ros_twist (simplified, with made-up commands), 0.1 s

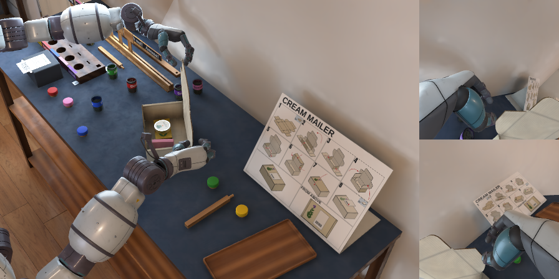R 784 -116 178, 36 81 -47, 91 -41 -1, 24, tips 21 36 153, 29 80 154, 6 81 154. L 872 303 181, 0 -88 -47, -100 0 0, 24, tips 21 -36 153, 29 -80 154, 6 -80 154. Base. Camera 453 -1179 1324, 24 66 -71, 94 -34 0

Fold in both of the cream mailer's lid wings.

right_twist: {linear: {x: 0.007, y: 0.051, z: 0.001}, angular: {x: 0.00, y: 0.00, z: 0.00}}
right_gripper: {position: 0.025}
right_thumb: {thumb_x: 0.000, thumb_y: 0.000, thumb_z: 0.000}
right_index: {index_x: 0.000, index_y: 0.000, index_z: 0.000}
right_middle: {middle_x: 0.000, middle_y: 0.000, middle_z: 0.000}
left_twist: {linear: {x: -0.019, y: -0.051, z: -0.004}, angular: {x: 0.00, y: 0.00, z: 0.04}}
left_gripper: {position: 0.024}
left_thumb: {thumb_x: 0.000, thumb_y: 0.000, thumb_z: 0.000}
left_index: {index_x: 0.000, index_y: 0.000, index_z: 0.000}
left_middle: {middle_x: 0.000, middle_y: 0.000, middle_z: 0.000}
cmd_vel: {linear: {x: 0.000, y: 0.000}, angular: {z: 0.00}}
